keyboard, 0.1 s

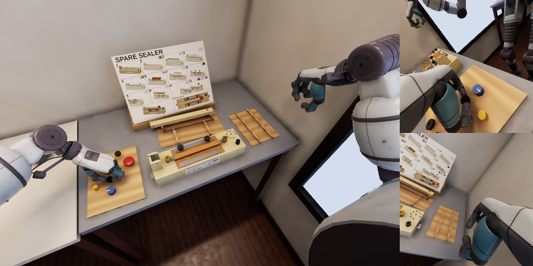R 352 415 503, 1 100 1, -17 -1 99, 10, tips 24 37 133, 26 80 136, 9 55 92. L -344 654 339, 0 100 -1, -100 0 -6, 9, tips 25 -36 133, 26 -77 135, 9 -54 86. Base. Head -24 48. Camera 1495, 0 75 66, 100 0 0

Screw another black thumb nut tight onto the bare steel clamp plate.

L> r12 x9
